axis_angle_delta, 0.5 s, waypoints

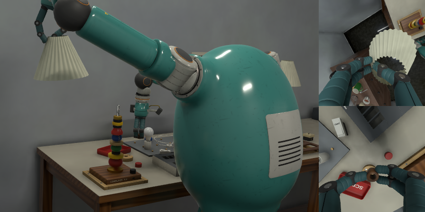R 468 -52 103, 0 1 -100, -65 76 0, 14, tips 0 -16 129, 12 14 131, -12 15 131. L 391 423 502, 13 17 -98, -61 -76 -22, 0, tips 0 8 145, 12 -6 146, -12 -6 146. Base. Camera -885 1181 601, 70 -69 -19, -69 -72 7

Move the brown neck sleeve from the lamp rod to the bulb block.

right position: 1.3 -2.4 -6.4; rotation: -0.01 -0.08 -1.00 6.2; gripper: 0.0; thumb: 0.0 0.3 -0.1; index: 0.0 -0.5 -0.2; middle: 0.0 -0.5 -0.2
left position: 0.0 0.1 0.0; thumb: 0.0 -0.7 -0.3; index: 0.0 0.5 -0.2; middle: 0.0 0.6 -0.2
base: 0.0 0.0 0.0
